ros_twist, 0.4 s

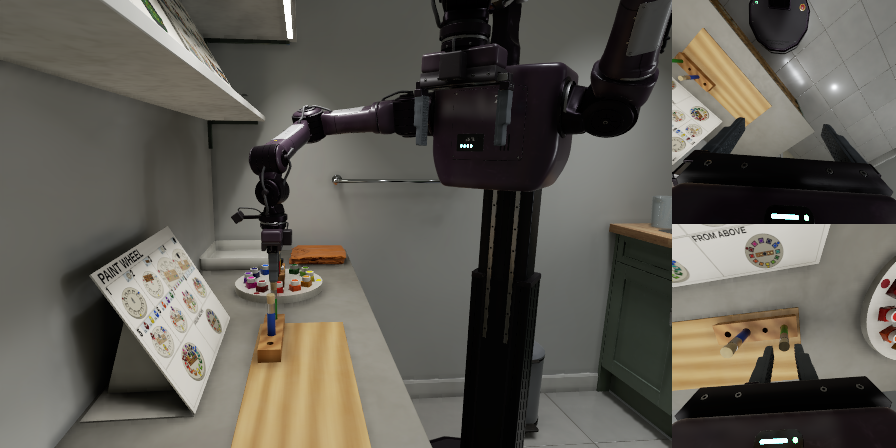R 416 -407 157, 0 0 -100, -75 -67 0, 29. L 490 82 486, 0 0 -100, 0 100 0, 110. Base. Camera 1091 334 470, -77 -62 -18, -63 78 1

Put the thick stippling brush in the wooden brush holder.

right_twist: {linear: {x: 0.001, y: -0.007, z: -0.118}, angular: {x: 0.02, y: -0.02, z: 0.00}}
right_gripper: {position: 0.029}
left_twist: {linear: {x: 0.000, y: 0.000, z: 0.000}, angular: {x: 0.00, y: 0.00, z: 0.00}}
left_gripper: {position: 0.110}
cmd_vel: {linear: {x: 0.000, y: 0.000}, angular: {z: 0.000}}
